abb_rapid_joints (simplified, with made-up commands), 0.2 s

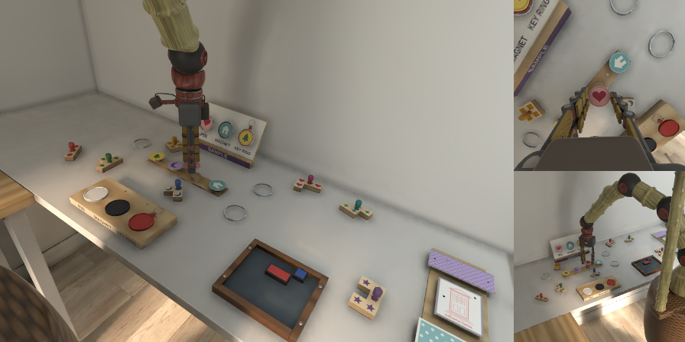R joints -21 39 27 76 -1 38 66, 646 236 868, 0 -1 -100, -70 -72 0, 46. Torso joints 286. Base. Camera 145 -280 1312, 72 43 -55, 57 -82 10
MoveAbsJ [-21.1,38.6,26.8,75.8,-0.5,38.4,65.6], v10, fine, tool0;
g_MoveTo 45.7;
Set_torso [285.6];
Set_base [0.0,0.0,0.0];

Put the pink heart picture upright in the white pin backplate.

MoveAbsJ [-24.0,33.5,28.5,81.0,-0.6,36.6,61.1], v300, fine, tool0;
g_MoveTo 41.1;
Set_base [0.0,-0.2,0.0];
